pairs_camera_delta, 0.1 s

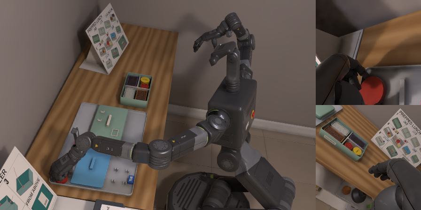R 265 -296 2087, -12 77 63, -99 -16 1, 96, tips 15 -12 123, 21 106 124, 4 106 125, -13 107 122, -28 104 102. L -414 310 1625, -12 77 62, 88 -21 43, 32, tips 15 -15 125, 15 -81 126, 6 -44 74, -10 -40 66, -21 -39 60. Base. Camera 1321, 12 -77 -62

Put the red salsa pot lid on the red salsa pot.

R: position x=+0 y=+0 z=+0 rotation rx=-0.1 ry=+0.0 rz=+0.0 thumb thumb_x=+0 thumb_y=+0 thumb_z=+0 | L: position x=+0 y=+1 z=+1 rotation rx=+0.1 ry=+0.2 rz=-0.2 grip=-16 thumb thumb_x=+0 thumb_y=-13 thumb_z=-2 index index_x=+1 index_y=+14 index_z=-2 middle middle_x=+0 middle_y=+0 middle_z=-3 ring ring_x=+0 ring_y=+0 ring_z=-3 little little_x=+1 little_y=+0 little_z=-3 | base forward=+0 left=+0 turn_left=+0.0
